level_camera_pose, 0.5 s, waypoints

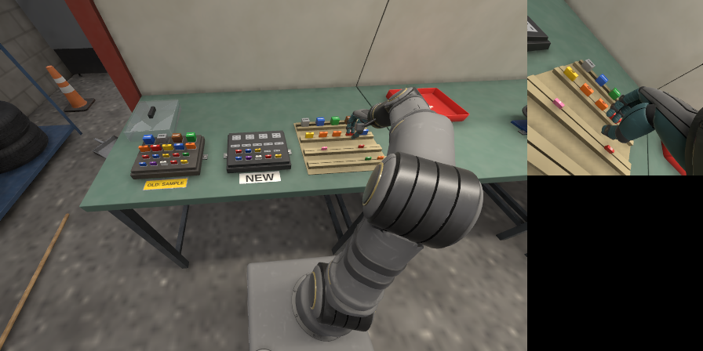R 293 422 512, 0 99 10, -8 -10 99, 14, tips 13 26 104, 20 53 105, 5 53 106. Base. Camera 505, 0 78 62, 100 0 0
R573605378500599510492490599014t500500500i500500500m500500500 B500500500

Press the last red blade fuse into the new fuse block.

R587618380500599510492490599014
